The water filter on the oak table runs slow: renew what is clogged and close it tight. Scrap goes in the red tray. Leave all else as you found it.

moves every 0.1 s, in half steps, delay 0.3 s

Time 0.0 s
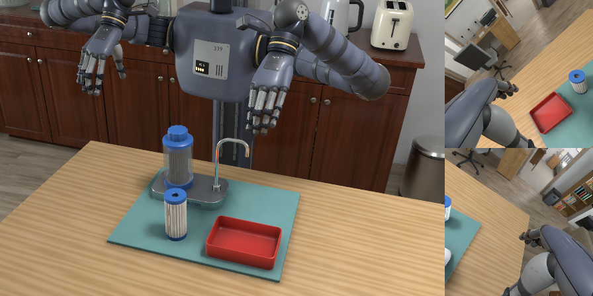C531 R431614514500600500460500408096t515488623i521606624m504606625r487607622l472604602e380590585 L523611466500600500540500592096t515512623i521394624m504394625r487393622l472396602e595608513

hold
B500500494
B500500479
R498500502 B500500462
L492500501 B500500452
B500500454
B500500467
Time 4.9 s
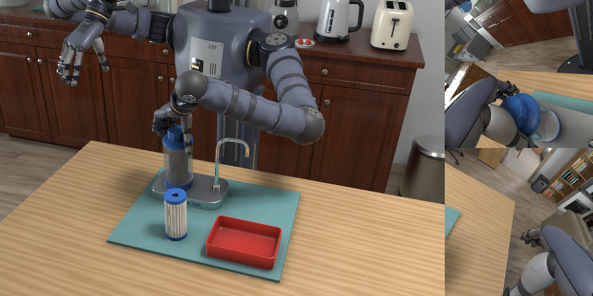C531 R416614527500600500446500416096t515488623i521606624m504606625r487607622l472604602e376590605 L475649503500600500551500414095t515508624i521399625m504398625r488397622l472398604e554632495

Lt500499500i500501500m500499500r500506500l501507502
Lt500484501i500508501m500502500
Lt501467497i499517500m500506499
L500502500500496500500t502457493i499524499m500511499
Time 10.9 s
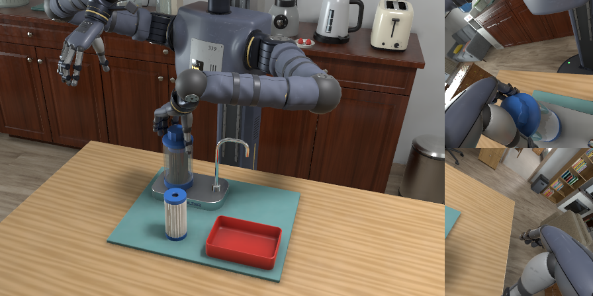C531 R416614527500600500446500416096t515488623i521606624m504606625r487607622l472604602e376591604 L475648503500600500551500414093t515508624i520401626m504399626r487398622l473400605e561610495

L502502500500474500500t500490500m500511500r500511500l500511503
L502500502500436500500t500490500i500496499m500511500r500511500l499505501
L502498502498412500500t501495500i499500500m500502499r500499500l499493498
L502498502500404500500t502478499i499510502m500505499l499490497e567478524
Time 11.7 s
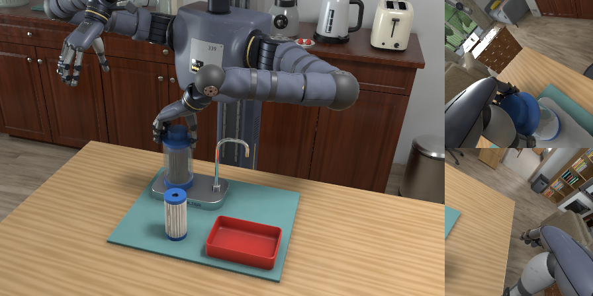C531 R416614527500600500446500416096t515488623i521606624m504606625r487607622l472604602e376590604 L475649503501600500594499466074t515494625i520403627m504407625r487408622l472408608e576606500

L498500504500414498500i499520501
L498500502498412498500t504458491
L498498502498408498500i499517501m500516498e441468482
L494498500500404500500
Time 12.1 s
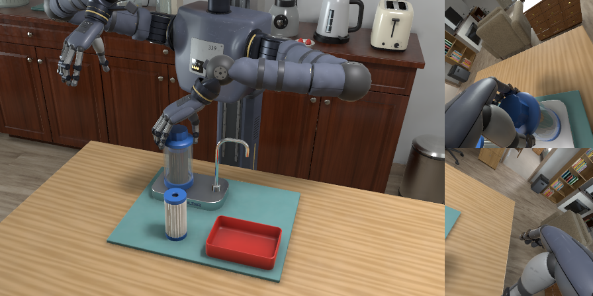C531 R416614527500600500446500416096t515488623i521606624m504606625r487607622l472604602e376590604 L475648504500600501595500530074t514495625i521404627m504409625r487409622l472408608e578603501

L494498500500402500500t503461492m500519498
L494498498498402498500e395464483
L494498496498402496500
L496498498500402496500e393444507
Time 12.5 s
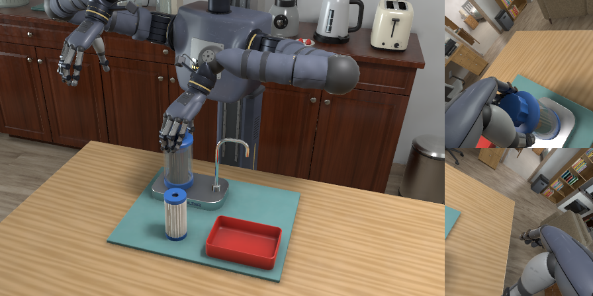C531 R416614527500600500446500416096t515488623i521606624m504606625r487607622l472604602e376590604 L475649504499600501546500589071t515492625i520405627m503407625r487410622l472408608e563597497

L496498496500402498500e402410530
L498498496500400498500e409398546
L500498496500402498500e416408555
L500498496500434498500e445438543
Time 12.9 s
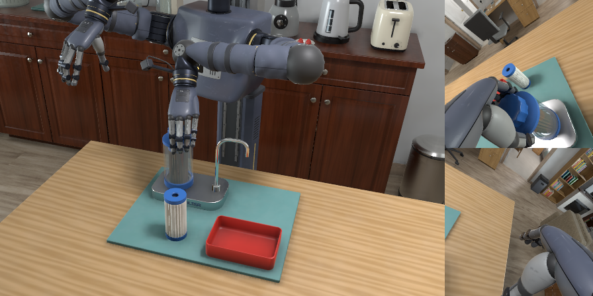C531 R416614527500600500446500416096t515488623i521606624m504606625r487607622l472604602e376590604 L474649504499600501475499597071t515493625i520406627m503407625r487410622l472408608e541584498

L500496496500474498500
hold
hold
Lt502466495i500513502m501516499
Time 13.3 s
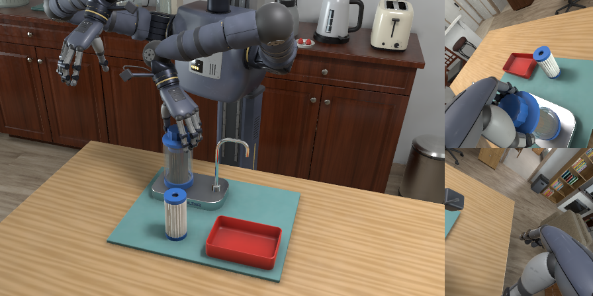C531 R415614527500600500446500416096t515488623i521606624m504606625r487607622l472604602e376590604 L474648504500600500433500575071t515492625i520405627m503407625r487410622l472408608e529571506

Lt501485499i500506501m501507500
L502498498500502500500t500501500i500500501m500499500r500499500
L502498498500512500500t500502500i500499500m500498500r500498500l500498499
L502498498500550500500t500502500i500498500m500497500r500496500l500497499
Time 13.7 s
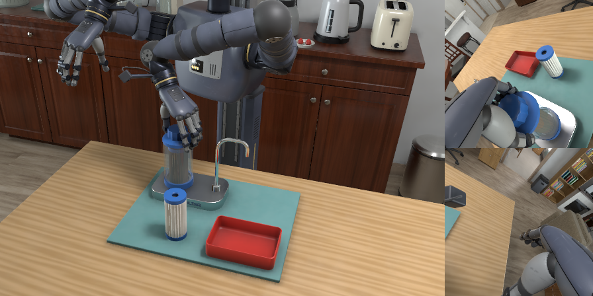C531 R416614527500600500446500416096t515488623i521606624m504606625r487607622l472604602e376590604 L474648504500600500433500574073t515493625i520405627m503407625r487410622l472408608e529571506

L502498500500588500500t500502500i500497500m500496500r500495500l500495498e565496492
L504498504500606500500t499513499i500495499m500490500r500490500l500492497
L504498504500610500500t499515498i501495498m500493500r500493500l500493497
L502500502500612500500t500509499i501495498m501498500e617530492
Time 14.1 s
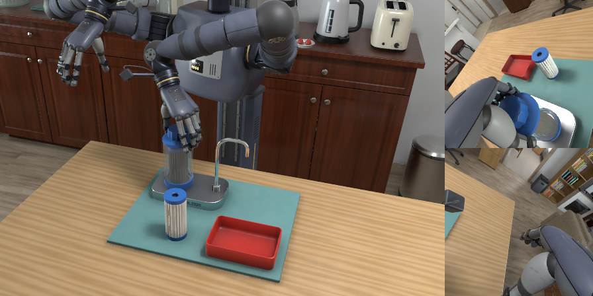C531 R415614527500600500446500416096t515488623i521606624m504606625r487607622l472604602e376590604 L474648503500600500463500593080t516498625i520402626m503404625r487406622l472406607e536571505

L502500502500610500500t500501500i501496499
L502500502500606500500t500497501i500498500e614550499
L504500500500600500500t500497501i500502501
L504500500500590502500i500504501e576542509
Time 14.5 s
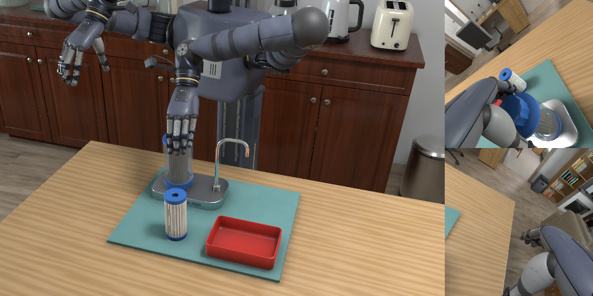C531 R416614527500600500446500416096t515488623i521606624m504606625r487607622l472604602e376591604 L474648504500600500534500594096t515511623i521396625m504398625r487399622l472400604e560577504

L502500500502582502500
L500498498500578502500
L498498498500576502500
L500500498500574500500e507550486
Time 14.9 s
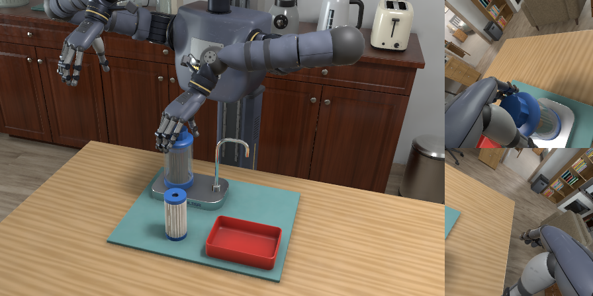C531 R416614527500600500446500416096t515488623i521606624m504606625r487607622l472604602e376590605 L475648504501600500587499549095t515508624i521398625m504398625r487399622l472399604e576586505

L500500498500574500500e493568478
L502502498502582500500e478576472
L502502498502592500500
L500502498500602500500
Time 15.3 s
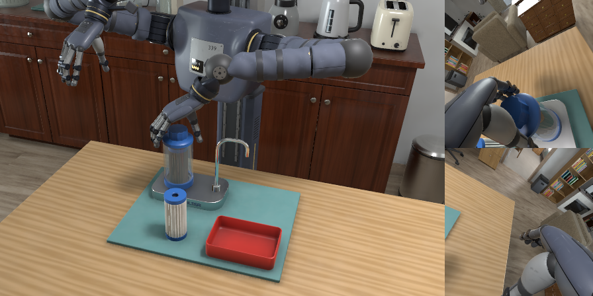C531 R416614527500600500446500416096t515488623i521606624m504606625r487607622l472604602e376590604 L475648504501600499600499495095t515508624i521399625m504398625r487399622l472399604e577597502

L498500500500608500500
L498500500500582500500
L498500500500538500500
hold
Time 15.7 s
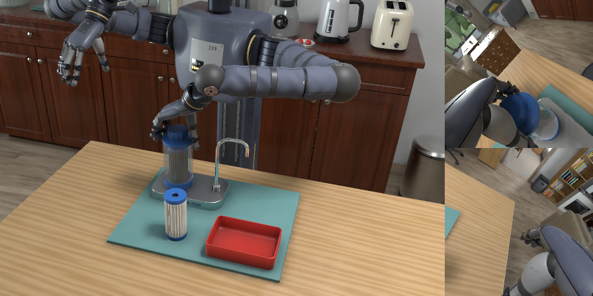C531 R416614527500600500446500416096t515488623i521606624m504606625r487607622l472604602e376590604 L475648503500600500572500431095t515508624i521399625m504398625r487399622l472399604e565606496

hold
Li500501500
L498500500500496500500t500491500i500510500m500509500r500508500l500506503
L498500500500488500500t500489500i500512500m500512500r500511500l500508504
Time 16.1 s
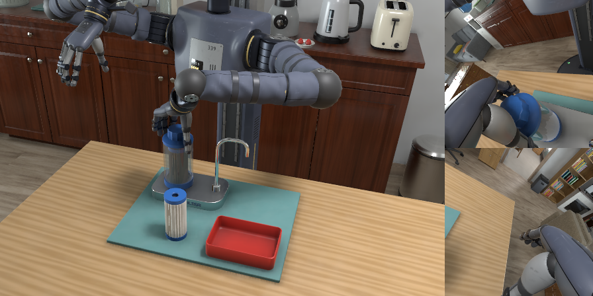C531 R416614527500600500446500416096t515488623i521606624m504606625r487607622l472604602e376590604 L475648503500600500551500414095t515508624i521399625m504398625r487399622l472399604e561606495

L502500500498456500500t500490500i500511500m500511500r500511500l500509504
L504500502498422500500t500490500i500498500m500511500r500511500l500510502e567486520
L504498502500404500500t501494501i499504501m500501500r500504500l500505501
L502498502500402500500t502478499i499514500m500505499
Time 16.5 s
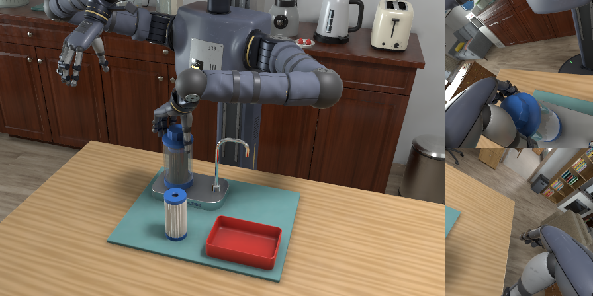C531 R415614527500600500446500416096t515488623i521606624m504606625r487607622l472604602e376591604 L475648503500600500563500423075t515498625i521409625m504409626r487409622l472407608e564606496

L500498502500408502500t504463495i499523499m500511498r501504499
L500498502500414502500t505459493i499525498m500513498r501505499l500499500
L500498502500418502500t504459492i499526498m501514498r500506500l500501500e515474511
L500498504500418502500
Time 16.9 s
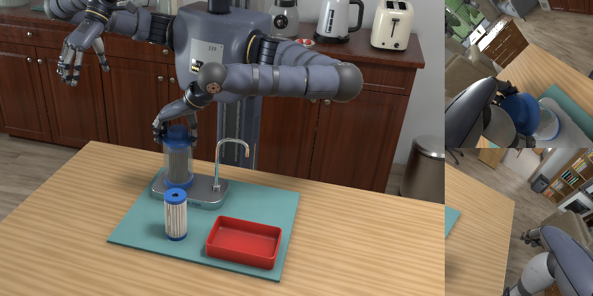C531 R416614527500600500446500416096t515488623i521606624m504606625r487607622l472604602e376591604 L475648503501600500597499474072t514495625i521408625m504409625r487414622l472412609e577603501

L500498504500416500500
L498498504500412500500r501504500
L498498502498408500500
L498498502498404500500
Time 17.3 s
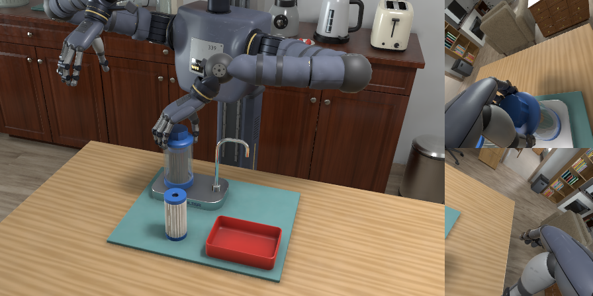C531 R416614527500600500446500416096t515488623i521606624m504606625r487607622l472604602e376590604 L475648503501600501591499542071t515494625i521409625m504409625r487416622l472413609e577597502

L498498502498402500500
L498498502498402500500e392464491
L498498500498402500500
L498498500498402500500e397458509
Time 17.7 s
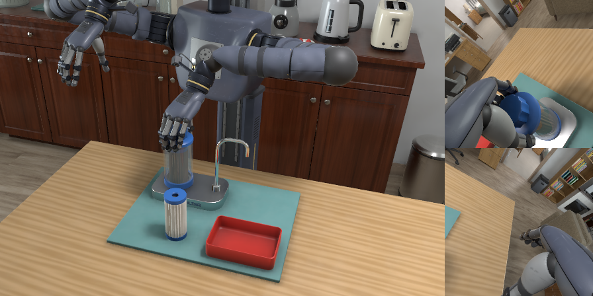C531 R416614527500600500446500416096t515488623i521606624m504606625r487607622l472604602e376590604 L475648504500600501549499587071t515494625i521409625m504409625r487416622l472413609e561591498

L498498500500400498500e402426530
L498498500500400498500e407412546
L498496500498410498500e423426549
L498496500498446498500
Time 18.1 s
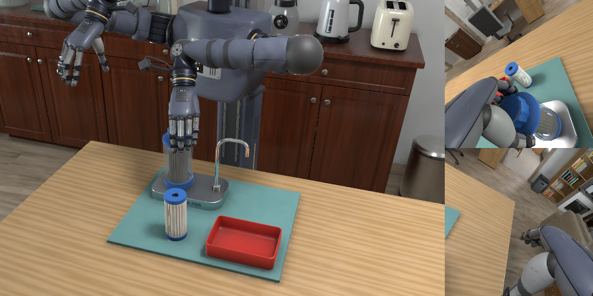C531 R416614527500600500446500416096t515488623i521606624m504606625r487607622l472604602e376590604 L474648503499600501469499595071t515495625i521409625m504409625r487416622l472413609e540581500

hold
Le496492506
L500496500498500500500
Lt505459492m500513499r500503500
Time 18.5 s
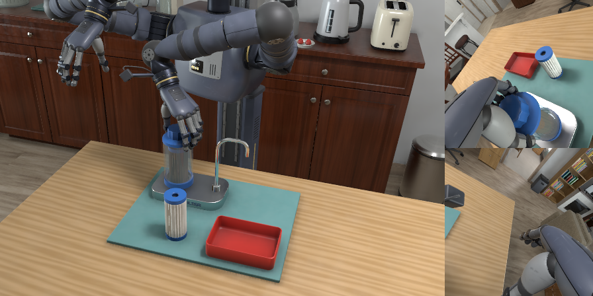C531 R416614527500600500446500416096t515488623i521606624m504606625r487607622l472604602e376590604 L474648503500600500433500574071t515495625i521409625m504409625r487416622l472413609e530572506

hold
Lt503470497i500518500m500510500r500502500
Lt500491500i500505500m500503500r500501500
Lt499501500i500499500m500499500r500499500l500499500
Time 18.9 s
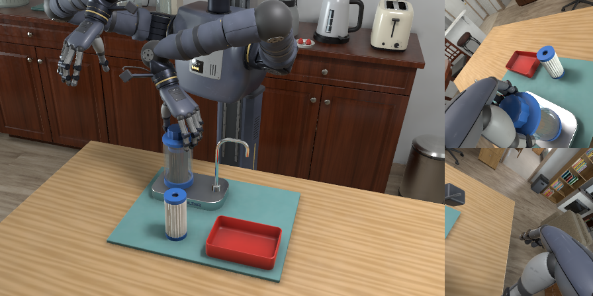C531 R416614527500600500446500416096t515488623i521606624m504606625r487607622l472604602e376590604 L474648503500600500433500574071t515495625i521409625m504409625r487416622l472413609e530571507

L498498500500504500500t499502500i500498500m500498500r500497500l500497500
L498498500500516500500t500502500i500497500m501496500r501496500l500497500
L500498500500554500500t500504500i500496500m501496500r501494500l500496499
L502498502500590500500t500511499i500490499m500489499r500485500l500488495
L504500504500606500500t500509500i500493500m500493500r500488500e589504490
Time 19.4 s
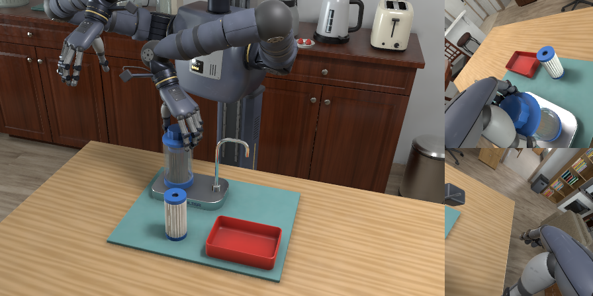C531 R416614527500600500446500416096t515488623i521606624m504606625r487607622l472604602e376590604 L474648503500600500435500576076t515498625i521406625m503407625r487414622l472411609e530571506

L504500502500610500500i500498500r500492499l500493497
L504500502500610500500e615530491
L502500502500608500500m500501500
L502500502500604502500
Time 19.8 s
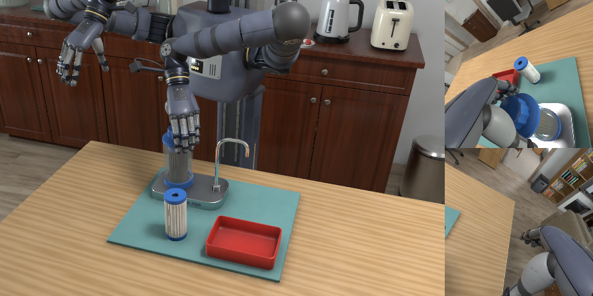C531 R416614527500600500446500416096t515488623i521606624m504606625r487607622l472604602e376590604 L474648503500600500495500600096t515508624i521397625m504398625r487400622l472399604e548573504

L504502500500598502500e596550506
L504502500500588502500
L502500500502580500500
L500500498502576500500
